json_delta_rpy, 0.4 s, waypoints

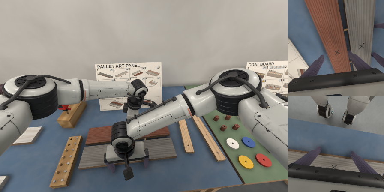R 341 63 14, 0 0 -100, -11 99 0, 128. L 523 83 51, 0 24 -97, -100 0 0, 103. Base. Head 0 40. Camera 155 0 575, 77 0 -64, 0 -100 0

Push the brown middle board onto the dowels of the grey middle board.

{"right": {"position": {"x": 0.2, "y": -0.1, "z": 0.5}}, "left": {"position": {"x": 13.5, "y": 2.9, "z": 14.3}, "rotation": {"roll": -4.1, "pitch": -0.1, "yaw": -16.6}, "grip": 1.00}, "base": {"forward": -0.3, "left": 0.0, "turn_left": 0.0}, "head": {"pan": -0.1, "tilt": 0.0}}
